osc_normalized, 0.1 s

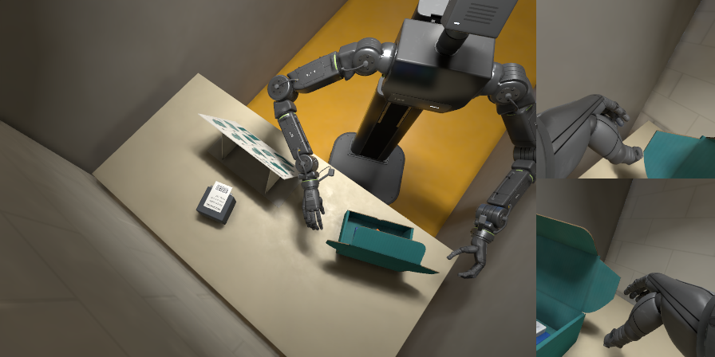R 565 -211 167, 47 49 -74, 84 2 54, 68, tips 13 1 106, 17 80 106, 3 82 105, -10 82 102, -23 83 89. L 599 237 196, 60 -72 -35, -79 -60 -13, 44, tips 13 -11 105, 18 -67 105, 3 -68 105, -10 -68 102, -23 -70 92. Base. Camera 838 -258 1264, -31 -15 -94, -30 95 -6

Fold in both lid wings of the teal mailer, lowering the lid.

[0.017, -0.020, 0.024, 0.101, 0.025, -0.056, -0.56, 0.000, -0.010, -0.001, 0.000, 0.007, -0.004, 0.000, 0.000, 0.000, 0.000, 0.000, 0.000, 0.000, 0.000, 0.000, 0.022, -0.025, 0.002, -0.058, 0.018, 0.048, -0.09, 0.000, 0.000, 0.000, 0.000, 0.000, 0.000, 0.000, 0.000, 0.000, 0.000, 0.000, 0.000, 0.000, 0.000, 0.000, 0.000, 0.000, 0.000]
